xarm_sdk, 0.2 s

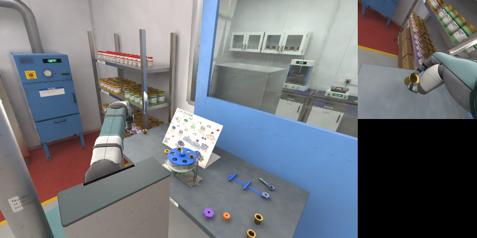R 747 -351 79, 0 0 -100, 88 -47 0, 17, tips 16 23 124, 16 67 126, 7 44 69. Base. Camera -417 87 729, 72 -57 -40, -61 -79 5
arm.set_servo_cartesian([746.6, -350.7, 79.0, 179.8, 0.0, 61.8])
arm.set_gripper_position(153)
arm.move_thumb(15.5, 23.2, 124.3)
arm.move_index(15.7, 67.0, 125.8)
arm.move_middle(6.7, 43.9, 69.0)
base.move(0.0, 0.0, 0.0)

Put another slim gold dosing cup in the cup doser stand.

arm.set_servo_cartesian([690.1, -360.3, 108.9, 179.8, 0.0, 59.3])
arm.set_gripper_position(20)
arm.move_thumb(16.3, 33.6, 122.2)
arm.move_index(17.0, 56.2, 123.3)
arm.move_middle(6.7, 43.9, 67.0)
base.move(0.2, 0.0, 0.0)
